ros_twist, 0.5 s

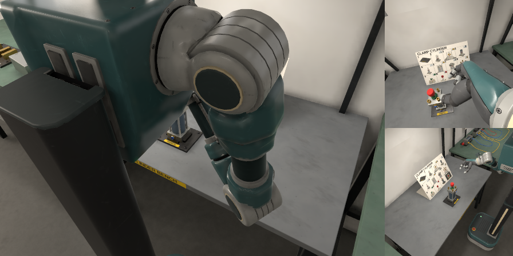R 360 119 346, 30 64 -71, 89 -45 -3, 32, tips 15 14 124, 15 79 125, 6 44 74, -10 40 66, -21 39 60. Base. Camera -216 -287 771, 61 42 -67, 53 -85 -6

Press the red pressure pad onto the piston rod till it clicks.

finished: true
